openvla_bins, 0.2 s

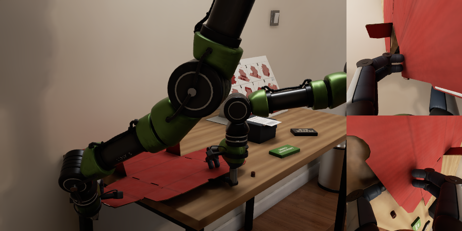R 131 174 1168, -31 63 71, -40 -77 50, 28, tips 0 -24 129, 12 22 131, -12 22 131. L -208 217 1067, 0 10 99, 3 99 -10, 0, tips 0 8 128, 12 -8 130, -12 -9 130. Base. Camera 501, 1 -96 -27

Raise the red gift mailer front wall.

128 128 128 128 128 128 57 128 128 128 128 128 128 128 128 128 128 128 128 128 128 128 0 128 139 135 128 119 133 128 118 134 128 128 128
